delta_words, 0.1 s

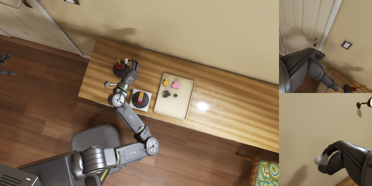R -42 1004 277, -5 48 88, 82 -48 31, 31, tips 13 18 104, 20 61 105, 5 61 105, -8 36 47, -19 35 42. L -552 867 233, 81 53 24, 40 -20 -89, 81, tips 13 10 103, 18 -89 104, 3 -89 105, -11 -90 102, -24 -88 86. Base. Camera 1357, 1 99 12, 100 -1 0

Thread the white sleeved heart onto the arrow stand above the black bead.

R left 49 down 28 away 29 tipaway 8 cw 3 tipright 3 close 15t502522494i499489497m500489497r500500500l500500500 L right 0 tipaway 0 B500500500
